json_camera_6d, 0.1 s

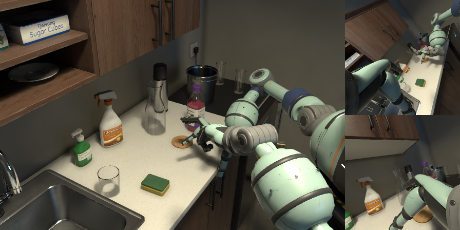R 47 65 1380, -87 30 40, 1 -79 61, 96, tips 15 -12 123, 21 106 124, 4 106 125, -13 107 122. L 100 108 875, -27 70 66, 31 71 -63, 96, tips 15 12 123, 24 -105 124, 6 -106 125, -10 -41 66. Camera 899, 0 -86 -51
{"right": {"position": [0.047, 0.065, 1.380], "rotation": [-0.497, -0.530, -0.687, 0.006, -0.793, 0.609], "gripper": 0.096, "thumb": [0.015, -0.012, 0.123], "index": [0.021, 0.106, 0.124], "middle": [0.004, 0.106, 0.125], "ring": [-0.013, 0.107, 0.122]}, "left": {"position": [0.100, 0.108, 0.875], "rotation": [0.914, -0.036, 0.405, 0.308, 0.712, -0.631], "gripper": 0.096, "thumb": [0.015, 0.012, 0.123], "index": [0.024, -0.105, 0.124], "middle": [0.006, -0.106, 0.125], "ring": [-0.010, -0.041, 0.066]}}

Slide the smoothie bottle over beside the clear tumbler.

{"right": {"position": [0.056, 0.064, 1.387], "rotation": [-0.495, -0.552, -0.671, 0.045, -0.787, 0.615], "gripper": 0.096, "thumb": [0.015, -0.012, 0.123], "index": [0.021, 0.106, 0.124], "middle": [0.004, 0.106, 0.125], "ring": [-0.013, 0.107, 0.122]}, "left": {"position": [0.100, 0.108, 0.877], "rotation": [0.917, -0.016, 0.398, 0.289, 0.714, -0.637], "gripper": 0.096, "thumb": [0.015, 0.012, 0.123], "index": [0.023, -0.106, 0.124], "middle": [0.006, -0.106, 0.125], "ring": [-0.010, -0.041, 0.066]}}
